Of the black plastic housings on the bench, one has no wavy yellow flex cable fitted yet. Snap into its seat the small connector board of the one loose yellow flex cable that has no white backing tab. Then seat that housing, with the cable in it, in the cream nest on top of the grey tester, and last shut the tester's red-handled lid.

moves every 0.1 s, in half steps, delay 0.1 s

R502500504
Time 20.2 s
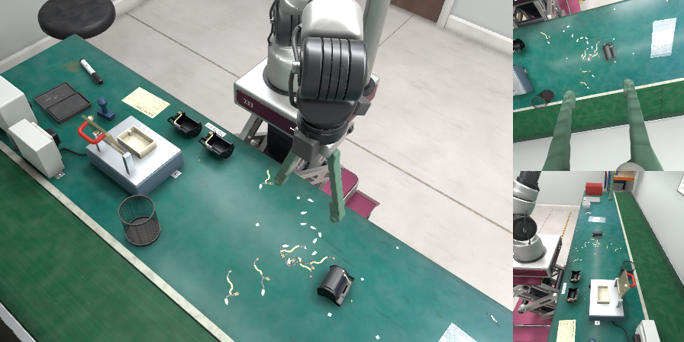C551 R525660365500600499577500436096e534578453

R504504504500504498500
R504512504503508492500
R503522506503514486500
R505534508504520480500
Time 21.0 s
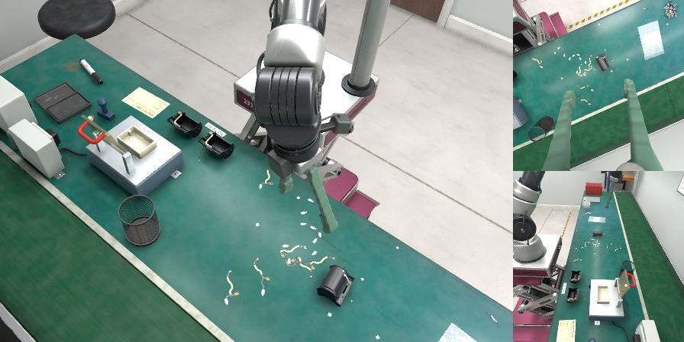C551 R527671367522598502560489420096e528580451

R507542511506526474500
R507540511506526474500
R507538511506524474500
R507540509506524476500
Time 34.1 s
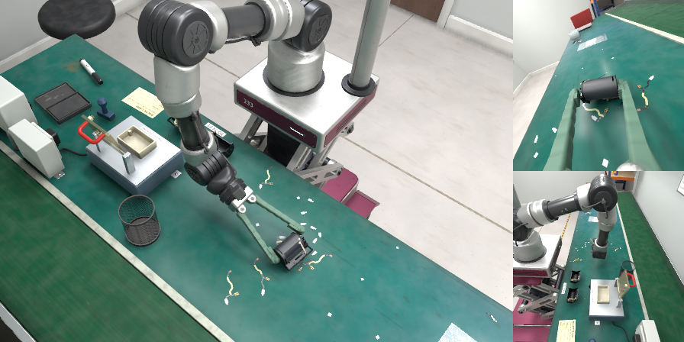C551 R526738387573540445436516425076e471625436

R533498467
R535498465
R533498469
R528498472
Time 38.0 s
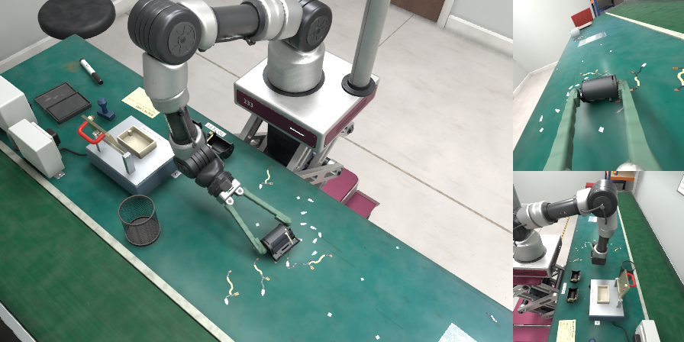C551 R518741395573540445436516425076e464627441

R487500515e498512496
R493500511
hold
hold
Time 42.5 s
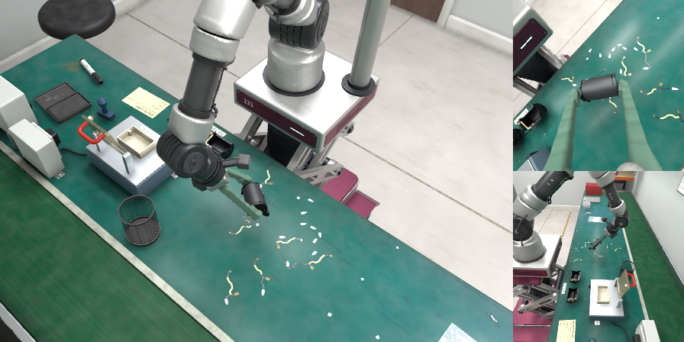C551 R502722409545585526533511406076e503595439

R478494498494430505500
R476496498494430505500
R476496498496430506500
R474498500502430504500
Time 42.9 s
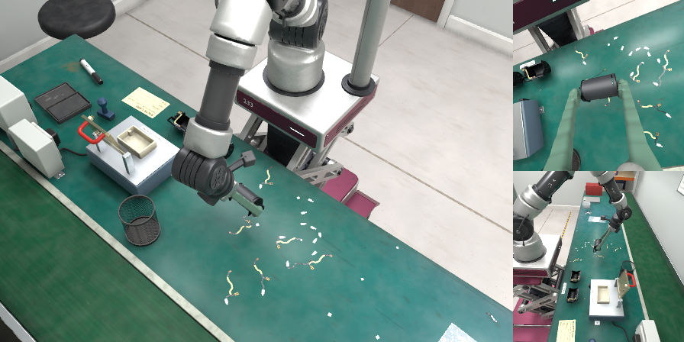C551 R497721407524588540576509435076e509596436

R476500500506432503500
R476502500510430503500
R474504502512430503500e523538464
R476506502512430503500
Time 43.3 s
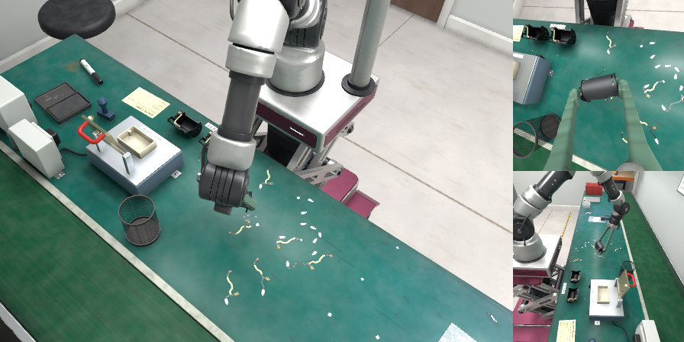C551 R491721407498587549598512483076e514597432

R478508504512430503500
R477510506513432507500
R479512506513434513500
R481514506514434519500
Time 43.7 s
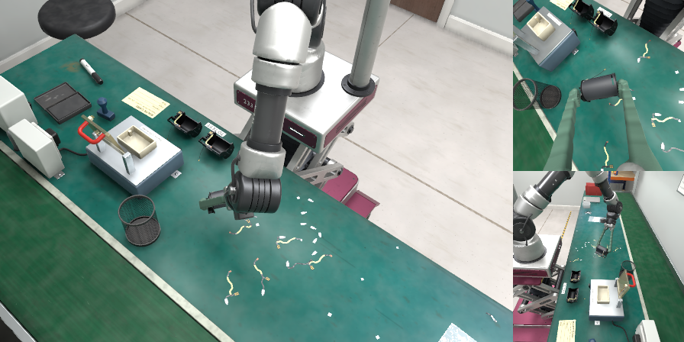C551 R485723407469582549592513536076e522599429

R483516507514436523500
R485518507514434523500
R489518507514434523500
R489524511512434521500
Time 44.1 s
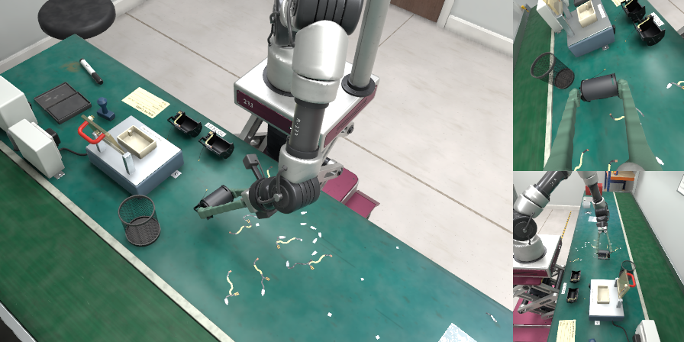C551 R481727408436570533561518577076e537602426

R489530511510434519500
R493534511509438515500
R497536512507442511500e578576475
R501530510505458506500e554568479
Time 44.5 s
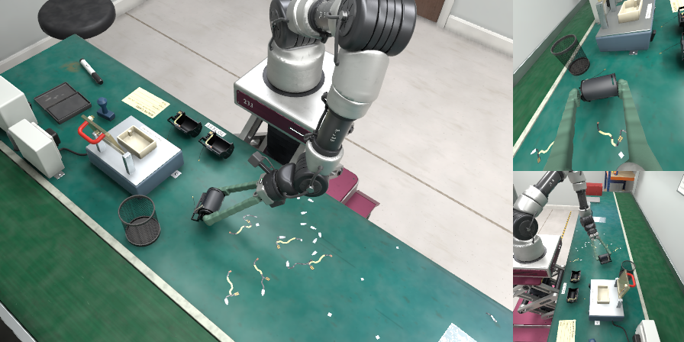C551 R479733410418558503514516598076e557611424

R501524508504476504500
R500522504502490502500
R502518502
R502510502
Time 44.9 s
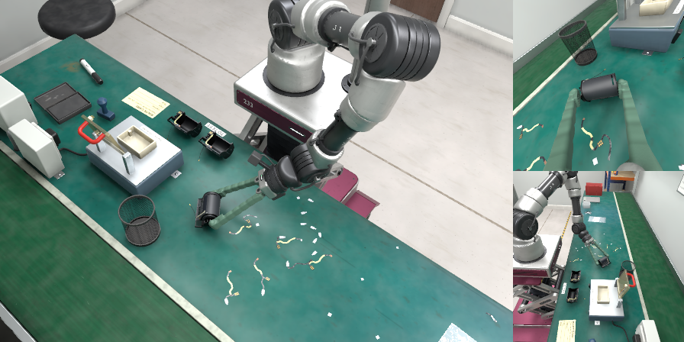C551 R479740411417555487492513599076e566621421

hold
hold
hold
R502498502500500500510
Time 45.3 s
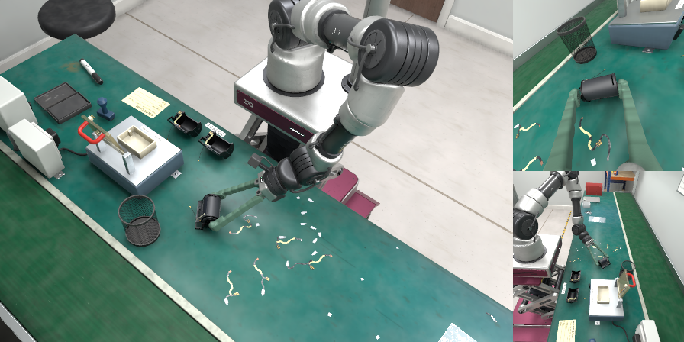C551 R479741411417555487492513599076e566623420

R502500502500500500504
R502500502500500500517
R502498502
R502496502
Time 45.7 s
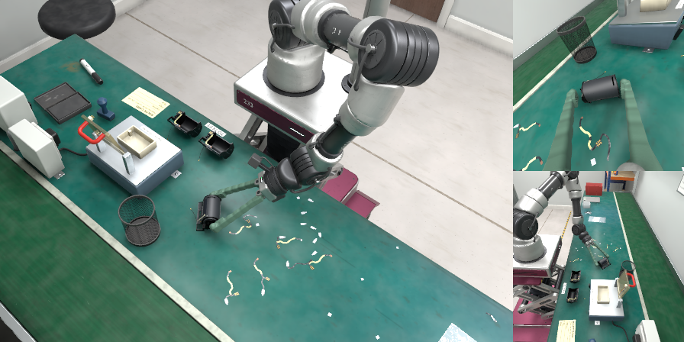C551 R479741411418555487492513599094e566623420

R502494504502500504500
R504494504503500508500
R504496504505500514500
R504494504507500517500
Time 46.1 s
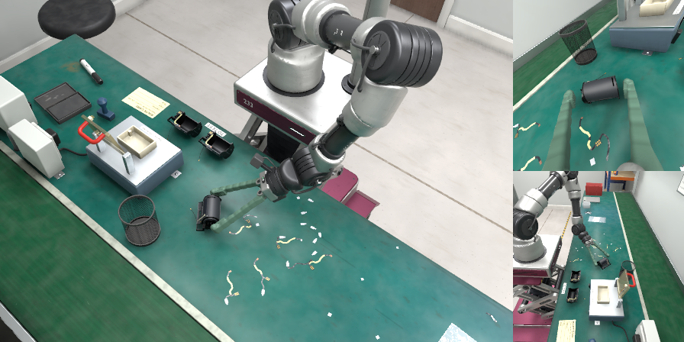C551 R479740411415552487492511599096e568623420

R503494506507500515500
R504496504505502510500
hold
hold
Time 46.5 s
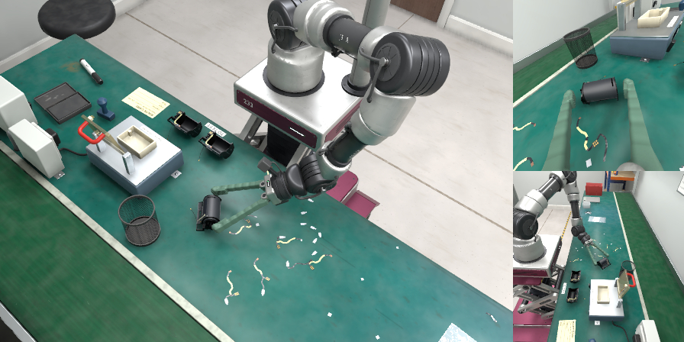C551 R480739412411544490491505599096e573629420

hold
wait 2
R498506502500496500500
R494512499500494500469
R494510499
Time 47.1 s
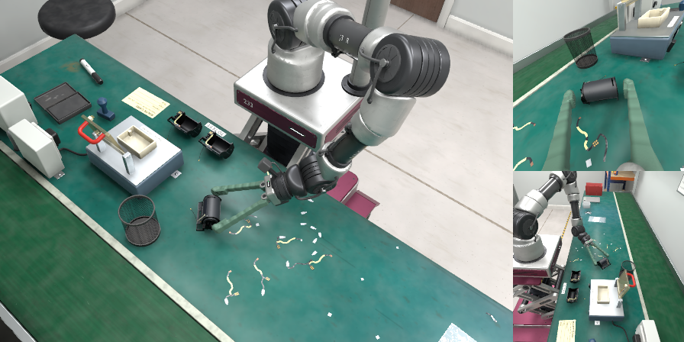C551 R479740412411544489490505599096e573630420

hold
hold
R502500502
hold
hold
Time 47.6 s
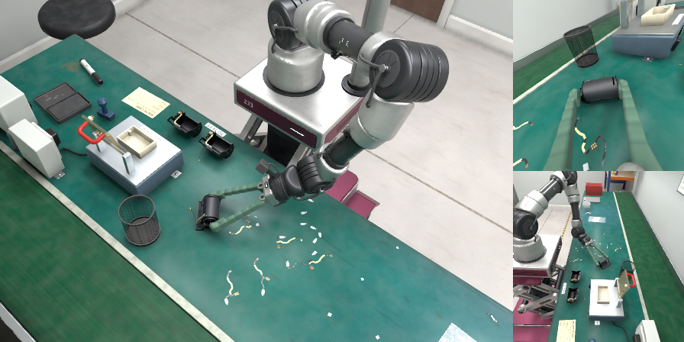C551 R478741411411544488489505599076e573632419

R504484500e490494497
R510470495
R530472480497496506500
R549484464493492511500
R564492451491490515500
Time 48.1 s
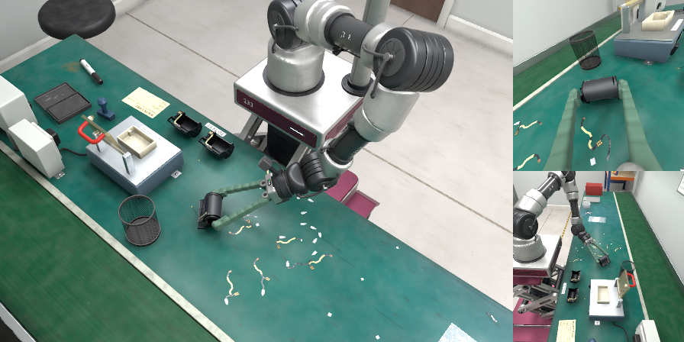C551 R481737409411543486488506599076e575628422

R564496451491490515500
R549504464493492511500
R530512478496494506500
R513508491498496502500
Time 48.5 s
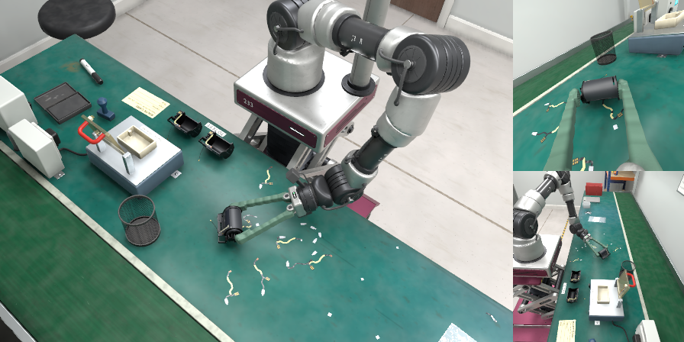C551 R494737399408533478480510598076e585633425

hold
hold
hold
hold
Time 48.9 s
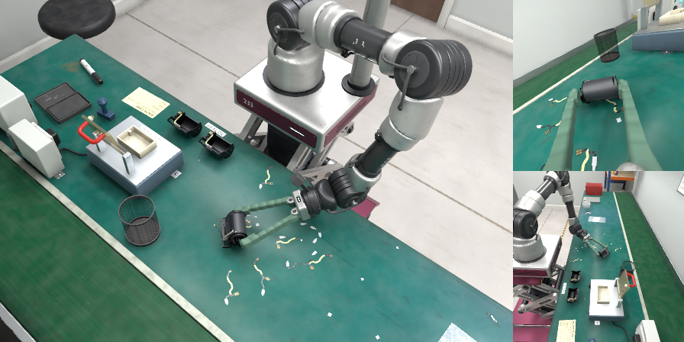C551 R495738398408532476479511597076e586635425

R512500501
R522504500498498502500
R518508500
R510512501
R504508500
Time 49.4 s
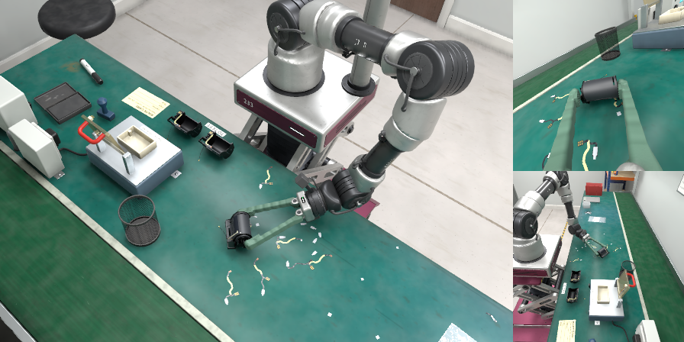C551 R498739398408531475478511597076e588636426

R502502502
hold
hold
R502500502
hold
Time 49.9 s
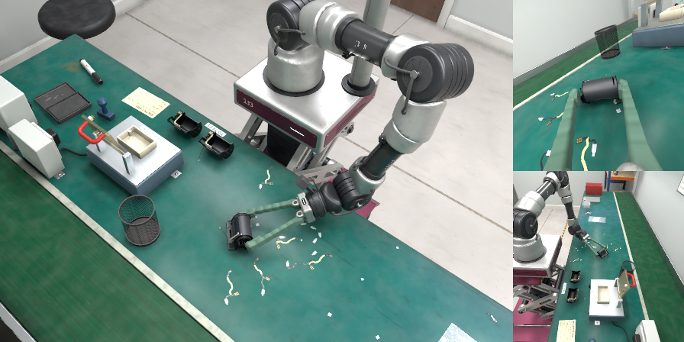C551 R498740398408531475478511597076e588637426

hold
R507502507
R511502515
R514502527
R511502539
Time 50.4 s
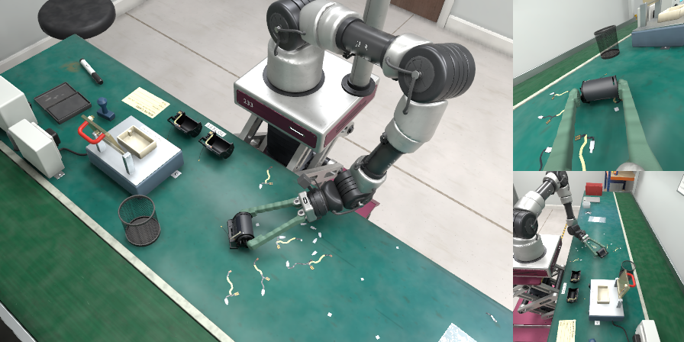C551 R500740399408530475477511597076e589638426

R508502543500502498500
R511500541500504500500
R515500539500508500500
R517500538500510500500
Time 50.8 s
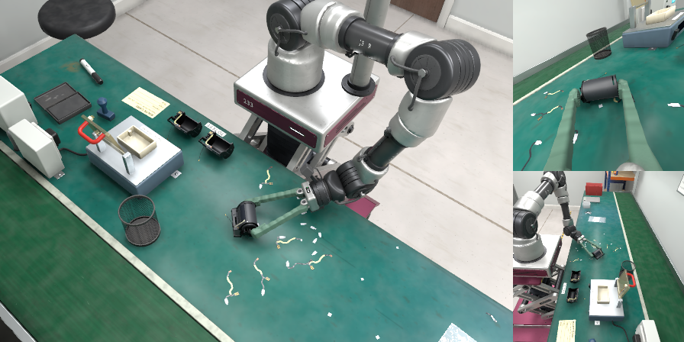C551 R502740407408531476479512597076e592638428

R521500536500512500500
R525500532500516498500
R530500525500516498500
R535500519500514500500
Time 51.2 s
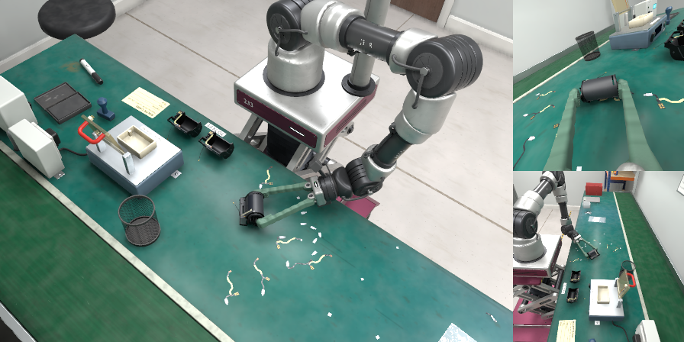C551 R506740414406531485488512599076e593636429

R537500515500510500500
R539500513500508498500
R539500511500508498500
R537500511500506500500
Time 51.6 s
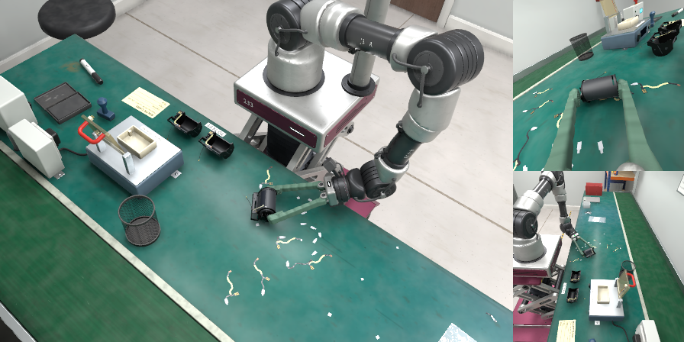C551 R514741417405531492495511599076e593635430

R535498509500504500500
R531498511500504500500
R519500508
hold
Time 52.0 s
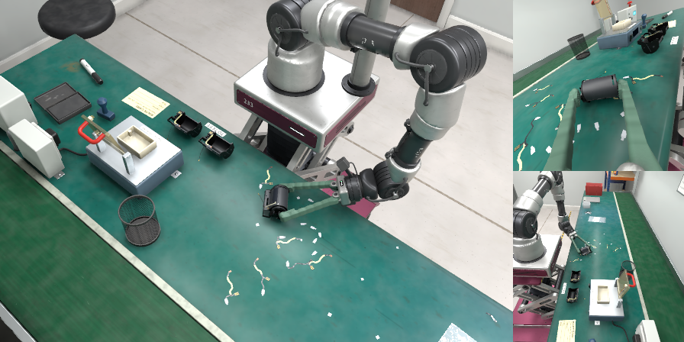C551 R521740419405531495498511599076e594634432

hold
R500492502
R500486502
R489488507498498500500
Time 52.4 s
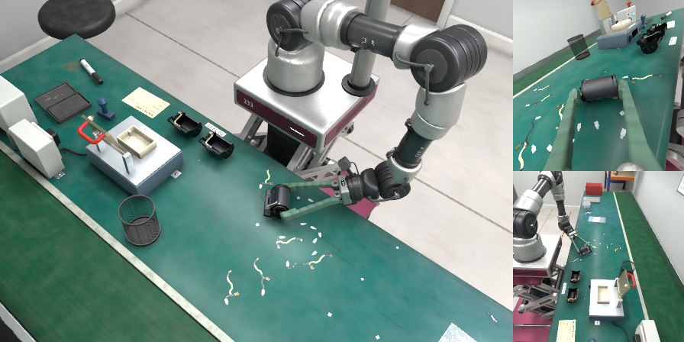C551 R521740419405531495498511599076e594634432

R479494512500496500500
R475496516500496500500
R477496514500496500500
R487498509
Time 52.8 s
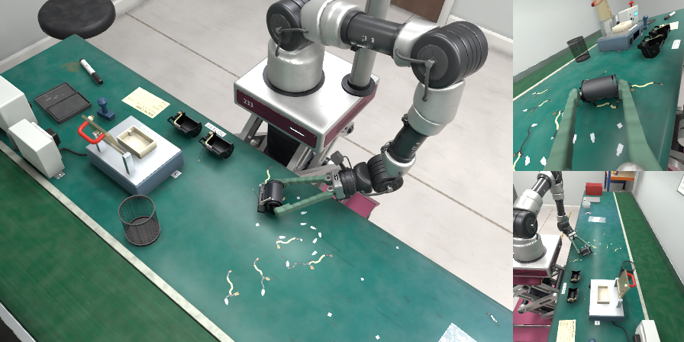C551 R516738421405531492496511599076e594632432

hold
hold
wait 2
R501500490496500496500
R500502478495500494500
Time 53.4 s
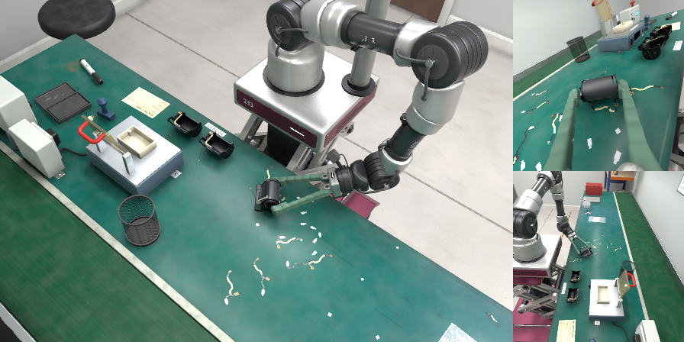C551 R515738422405531492495511599076e594633433

R500508482
R501514494498500498500
hold
hold
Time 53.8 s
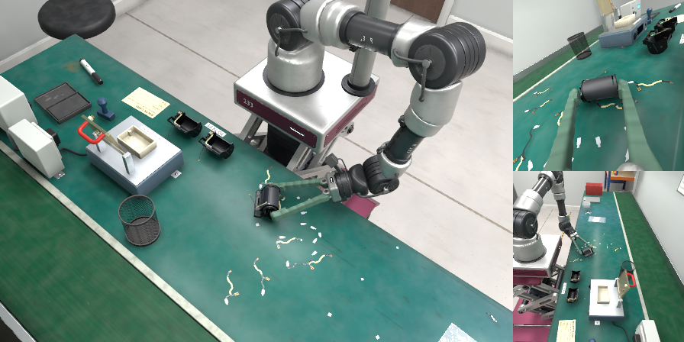C551 R515740418406534491496514599076e593632431

hold
R505500512500504500500
R506502525500510500500
R508502529500512500500
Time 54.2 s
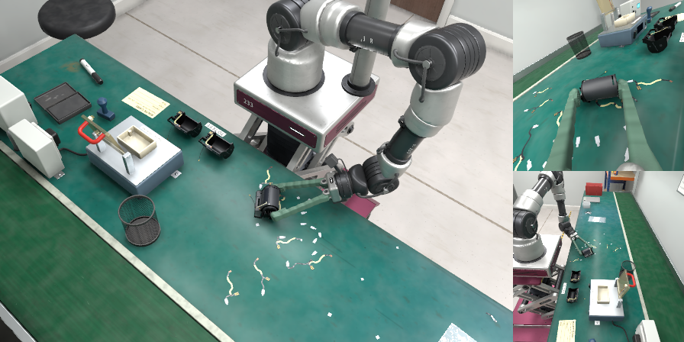C551 R515740419406534492496514599076e593632431

R511502531500514500500
R515502533500516500500
R517502532500516498500
R520502530500514498500
